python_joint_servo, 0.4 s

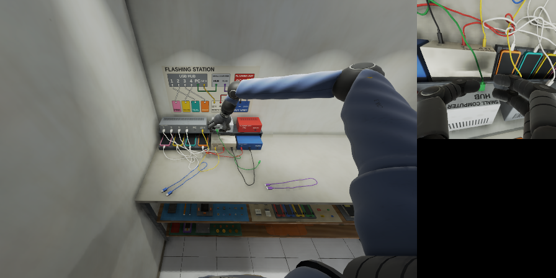R joints 100 39 -111 95 -55 -5 62, 921 -199 155, 34 16 -93, 8 98 20, 23, tips 0 -23 159, 15 22 160, -15 22 160. Torso joints 750. Base. Camera 143 -19 755, 75 -11 -65, -15 -99 0
arm.servo_j([1.749, 0.686, -1.945, 1.655, -0.964, -0.082, 1.081])
arm.gripper.move(0.023)
arm.move_thumb(0.000, -0.023, 0.159)
arm.move_index(0.015, 0.022, 0.160)
arm.move_middle(-0.015, 0.022, 0.160)
torso.move(0.750)
base.move(0.000, 0.000, 0.000)

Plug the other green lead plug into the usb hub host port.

arm.servo_j([1.777, 0.777, -1.952, 1.903, -1.024, -0.167, 1.242])
arm.gripper.move(0.028)
arm.move_thumb(0.000, -0.026, 0.159)
arm.move_index(0.015, 0.024, 0.160)
arm.move_middle(-0.015, 0.024, 0.160)
